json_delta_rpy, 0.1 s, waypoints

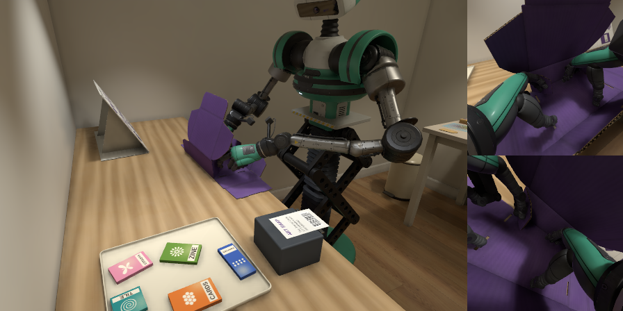R 460 -63 16, 3 0 -100, 100 5 3, 96, tips 15 -9 123, 21 105 125, 4 106 126, -12 107 121, -28 103 103. L 454 48 37, 9 -59 -80, -96 16 -22, 67, tips 15 -6 124, 24 -86 125, 6 -88 125, -10 -40 66, -22 -39 60. Base. Camera 857 893 475, -40 -83 -39, -90 43 1

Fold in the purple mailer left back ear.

{"right": {"position": {"x": -0.9, "y": 0.0, "z": -8.8}, "rotation": {"roll": 0.1, "pitch": 1.8, "yaw": 0.5}, "thumb": {"thumb_x": 0.4, "thumb_y": 1.9, "thumb_z": 0.5}, "index": {"index_x": 0.0, "index_y": 1.7, "index_z": -0.7}, "middle": {"middle_x": 2.0, "middle_y": 1.0, "middle_z": 0.0}, "ring": {"ring_x": 0.1, "ring_y": -0.3, "ring_z": 0.4}, "little": {"little_x": -0.2, "little_y": 1.2, "little_z": -1.0}}, "left": {"position": {"x": 10.7, "y": -13.5, "z": 0.8}, "rotation": {"roll": 1.8, "pitch": -2.0, "yaw": 0.0}, "grip": 0.70, "thumb": {"thumb_x": 0.1, "thumb_y": 0.3, "thumb_z": 0.5}, "index": {"index_x": -0.9, "index_y": -1.1, "index_z": 0.2}, "middle": {"middle_x": 0.0, "middle_y": -0.2, "middle_z": 0.0}, "ring": {"ring_x": 0.0, "ring_y": -0.1, "ring_z": -0.3}, "little": {"little_x": 0.7, "little_y": 0.0, "little_z": -0.2}}, "base": {"forward": 0.3, "left": -0.1, "turn_left": 0.0}}
